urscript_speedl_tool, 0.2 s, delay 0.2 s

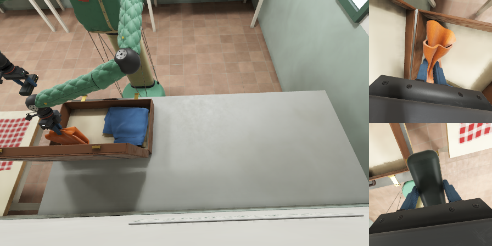R -964 822 665, 0 100 0, -100 0 -3, 60. L -739 903 389, 1 94 -33, -3 33 94, 15. Base. Camera 1894, -2 90 43, 100 2 0

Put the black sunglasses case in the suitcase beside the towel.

speedl(in_tool([0.000, 0.000, 0.000, 0.00, 0.00, 0.00]), a=5) # right
rq_move(140) # right
speedl(in_tool([0.000, 0.088, 0.032, 0.10, -0.01, 0.02]), a=5) # left
rq_move(235) # left
set_base([0.000, 0.000, 0.00])
